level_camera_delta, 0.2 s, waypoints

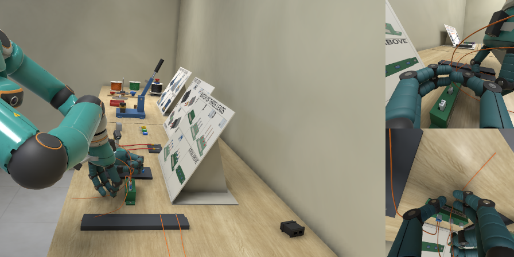R -187 404 956, 20 95 22, -76 1 65, 11, tips 0 -15 145, 12 14 147, -12 14 147. L -138 361 1011, 55 1 -83, -83 3 -55, 0, tips 0 8 129, 12 -5 130, -12 -4 131. Base. Camera 435, 2 22 98, 100 -9 0

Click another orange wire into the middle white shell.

R500500500500500500499t500500500i500500500m500499500 L501503501t500498499i500502499m500502499 B500500500
